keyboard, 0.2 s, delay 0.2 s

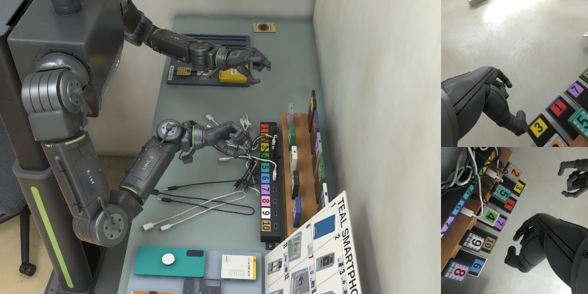R 74 953 939, 79 14 -60, 61 -17 77, 5, tips 15 27 91, 15 52 92, 5 36 62, -9 34 55, -18 33 50. L 127 883 1152, 81 47 -35, -40 88 27, 33, tips 13 -8 92, 13 -70 93, 6 -37 62, -8 -34 56, -18 -33 49. Base. Camera 1109, 0 71 71, 100 0 0

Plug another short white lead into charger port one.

R> x1 L> a26 f46 w5 k4 q6 j17
